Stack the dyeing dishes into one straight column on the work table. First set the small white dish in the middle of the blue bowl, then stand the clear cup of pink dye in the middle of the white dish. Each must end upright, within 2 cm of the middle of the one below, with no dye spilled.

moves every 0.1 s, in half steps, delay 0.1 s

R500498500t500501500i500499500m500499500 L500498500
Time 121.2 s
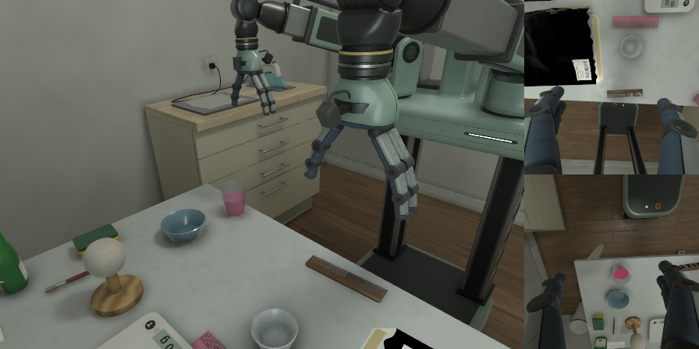C526 R490552474500600500568500427126t500425646i512574647m488574647e513498480 L528550347500600500432500573126t500575645i512426647m488426647e548494362

R501502488498502500500t500512500i500488500m500488500
R503510470496506499500
R506522440494510499500t500511499i500489499m500489499
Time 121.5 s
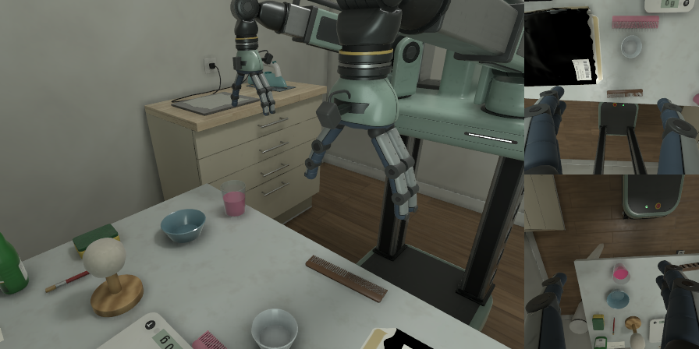C526 R490552473500600500568500426118t500432646i512567647m488567647e513498479 L528550347500600500432500573126t500575645i512426647m488426647e548494362

R506534411493516496500t500507499i500490499m500490499
R508542387489520495500t500506500i500489500m500489500
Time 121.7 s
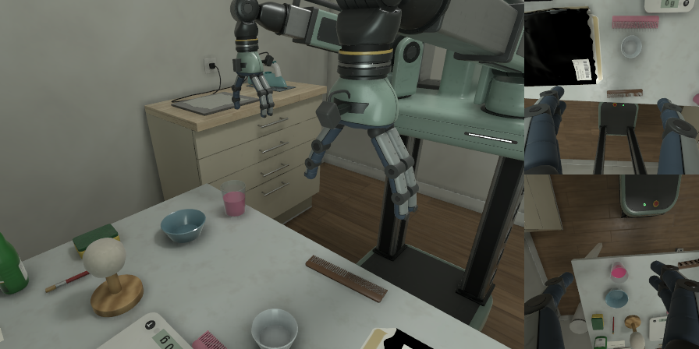C526 R490554468501600498566498424105t500438646i512560647m488560647e513500475 L528550347500600500432500573126t500575645i512426647m488426647e548494362

R509546375487522495500t500506500i500488500m500488500
R510550369487524495500t500506500i500488500m500488500
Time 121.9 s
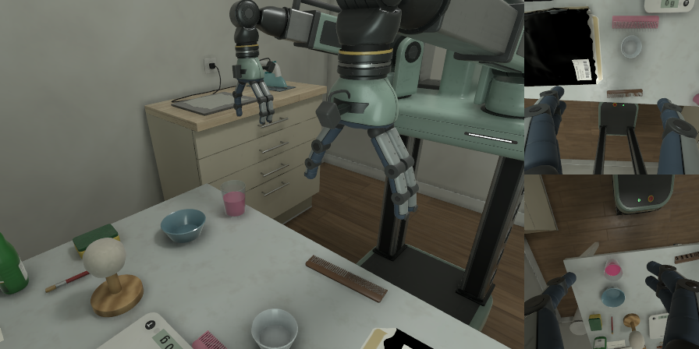C526 R491558459502600495561495421095t500442646i512553647m488553647e512503469 L528550347500600500432500573126t500575645i512426647m488426647e548494362

R510550369487524495500t500507500i500488500m500488500
R511550367487524495500t500508500i500488500m500488500
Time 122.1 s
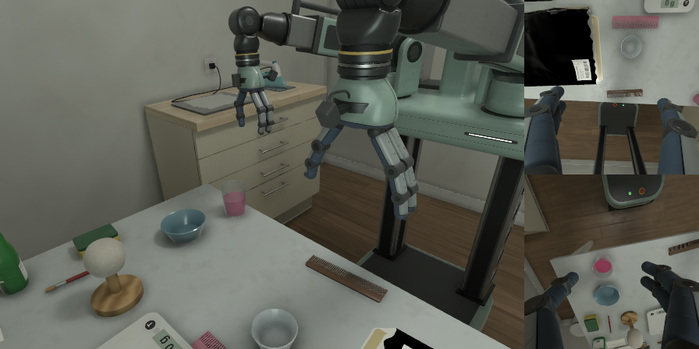C526 R491562448503600492555492417084t500445646i512546647m488546647e512506462 L528550347500600500432500573126t500575645i512426647m488426647e548494362

R511550367485524494500t500509500i500488500m500488500
R511550367485524494500t500509500i500488500m500488500
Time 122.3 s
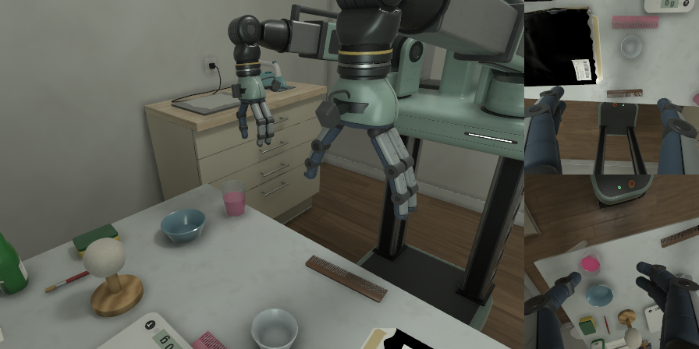C526 R492566437504599488550488414072t500450646i512539647m488539647e511510455 L528550347500600500432500573126t500575645i512426647m488426647e548494362

R510550369485524494500t500509500i500495500m500495500
R510550369487524495500t500509500i500495500m500495500
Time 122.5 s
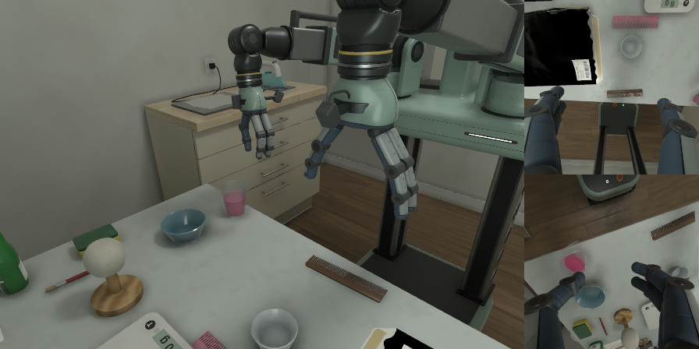C526 R493571426505599484543484411060t500456646i512532647m488532647e511514448 L528550347500600500432500573126t500575645i512426647m488426647e548494362

R510550369487524495500t500511500i500496500m500496500
R511550367487524495500t500508500i500499500m500499500
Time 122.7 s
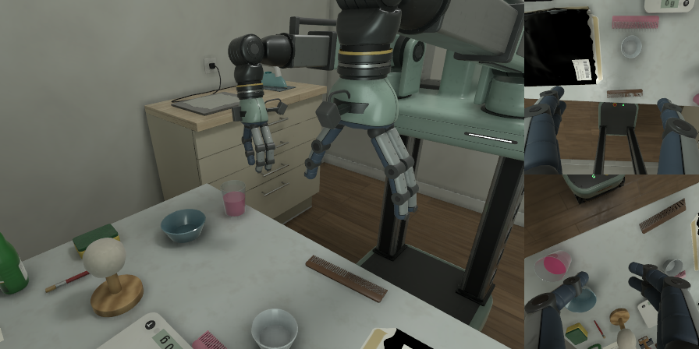C526 R494575416505598481537480409053t500461646i512531647m488531647e511517440 L528550347500600500432500573126t500575645i512426647m488426647e548494362

R511550367484524496500t500509498i500492498m500492498
R511550367484524496500t500505500i500499500m500499500
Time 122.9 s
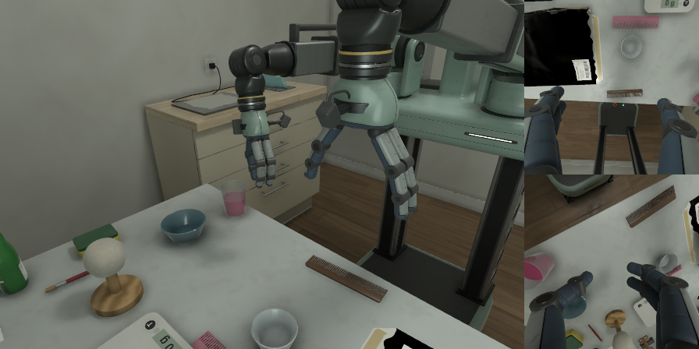C526 R495579405505597477530477408046t500467646i512529647m488529647e511521433 L528550347500600500432500573126t500575645i512426647m488426647e548494362

R510550369484524496500t500510498i500492499m500492499
R510550369487524495500t500518495i500487497m500487497
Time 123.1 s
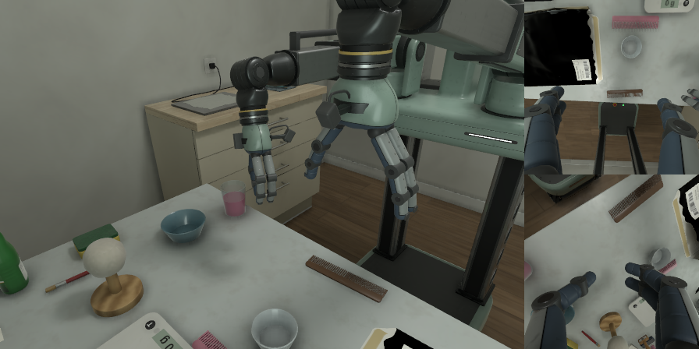C526 R495583394504596473524473407039t500471645i512526646m488526646e512525425 L528550347500600500432500573126t500575645i512426647m488426647e548494362

R510552369487524495500t500499501i500502501m500502501
R510556371487524495500i500506501m500506501
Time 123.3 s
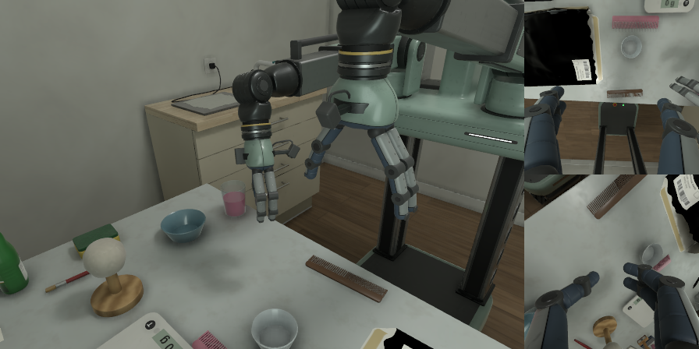C526 R496588383504595469517469406021t500481642i512519645m488519645e512529417 L528550347500600500432500573126t500575645i512426647m488426647e548494362

R510560377487522495500t500490503i500509502m500509502
R509560393490516498500
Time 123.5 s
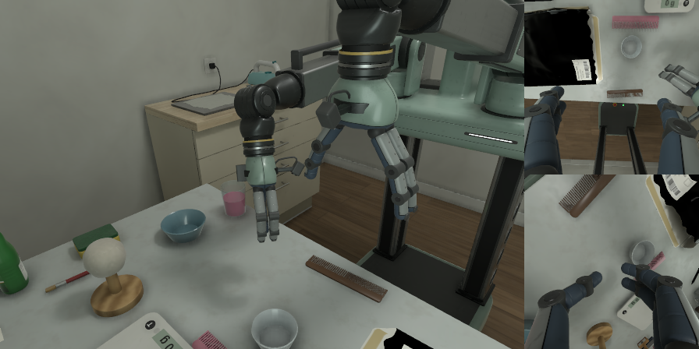C526 R497592372503594466510466407035t500473645i512525646m488525646e512534410 L528550347500600500432500573126t500575645i512426647m488426647e548494362

R507556415
R505546442
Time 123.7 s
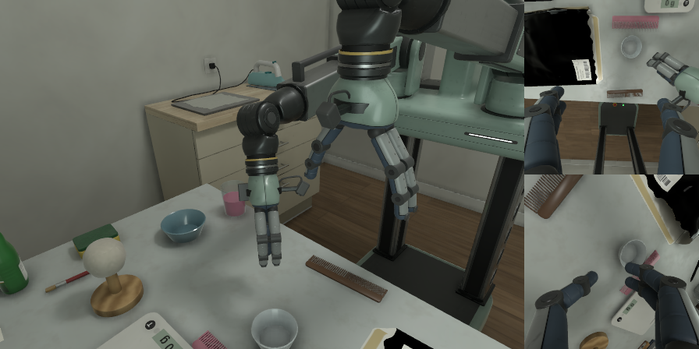C526 R498597363502593463506463407039t500471646i512527647m488527647e513539403 L528550347500600500432500573126t500575645i512426647m488426647e548494362

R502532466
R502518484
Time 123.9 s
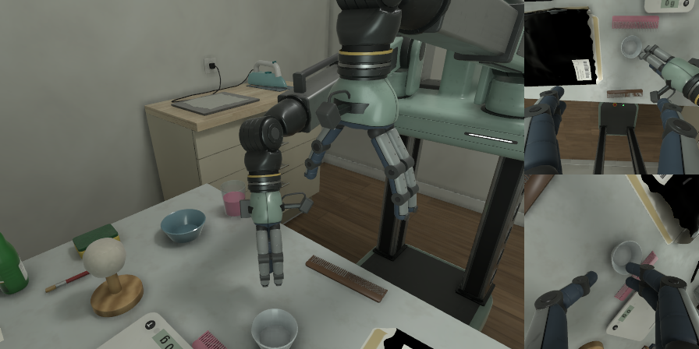C526 R498601358502593463505463407039t500471646i512528647m488528647e513541400 L528550347500600500432500573126t500575645i512426647m488426647e548494362

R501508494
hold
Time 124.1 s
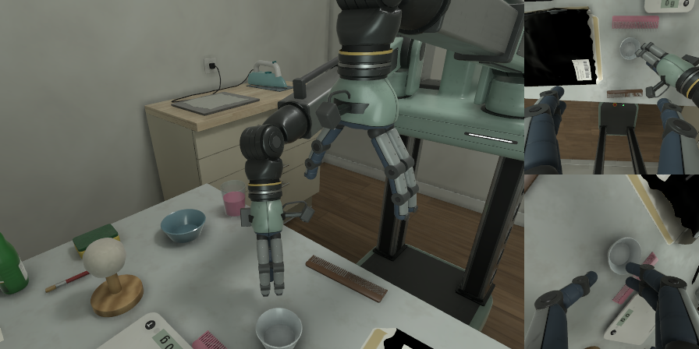C526 R498603357502593463505463407039t500471646i512528647m488528647e513542400 L528550347500600500432500573126t500575645i512426647m488426647e548494362

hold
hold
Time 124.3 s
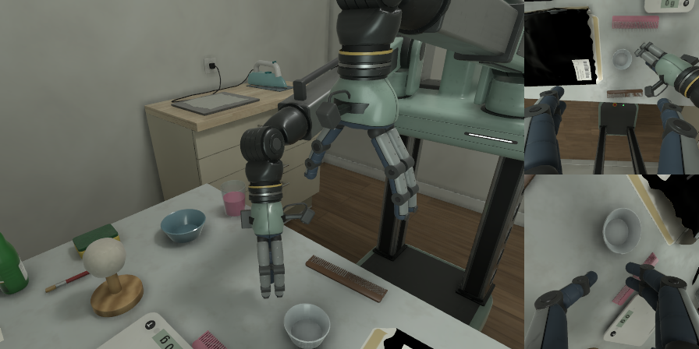C526 R498603357502593463505463407039t500471646i512528647m488528647e513543399 L528550347500600500432500573126t500575645i512426647m488426647e548494362

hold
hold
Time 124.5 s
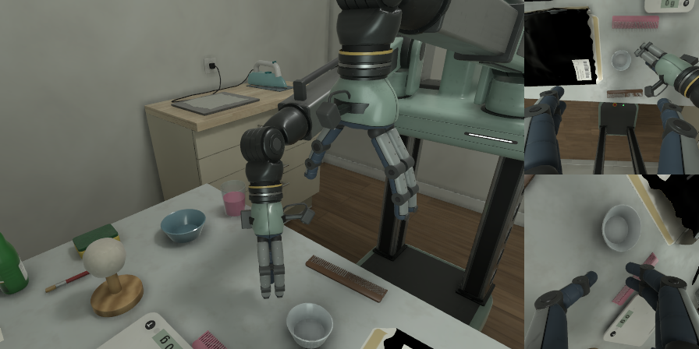C526 R498603357502593463505463407039t500471646i512528647m488528647e513543400 L528550347500600500432500573126t500575645i512426647m488426647e548494362

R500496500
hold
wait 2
